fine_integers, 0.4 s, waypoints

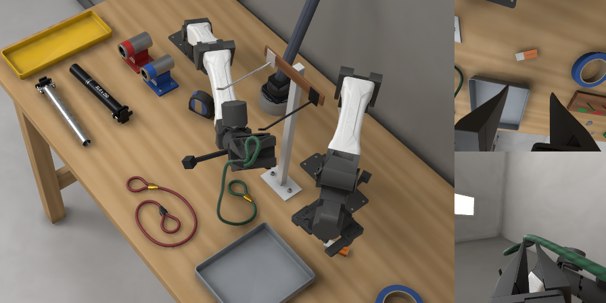R 397 313 367, 23 76 61, 34 53 -78, 18. L 232 466 139, 2 4 -100, -3 100 4, 75. Camera 1035 1000 1597, -40 -47 -79, -78 62 3
39660,31264,36697,-9201,565,-4333,1835,23189,46559,13882,-512,31205,607,7500

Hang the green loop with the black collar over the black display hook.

39520,31165,36770,-9136,524,-4380,835,23194,46557,13886,-509,31204,608,7500
